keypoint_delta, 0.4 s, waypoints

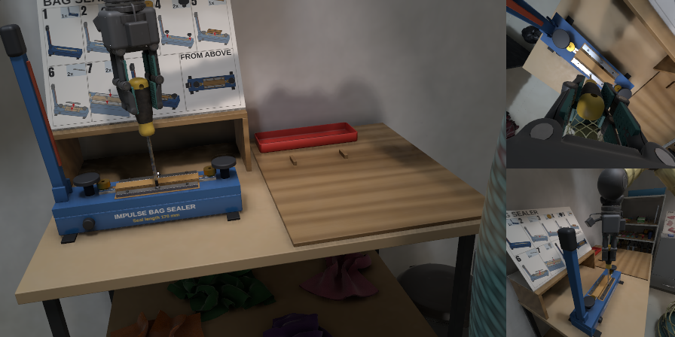R -207 198 792, -1 100 1, 84 0 54, 31. Base. Camera 435, -3 40 92, 100 7 0

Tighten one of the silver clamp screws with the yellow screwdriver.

R501503499525501527479500474 B500500500
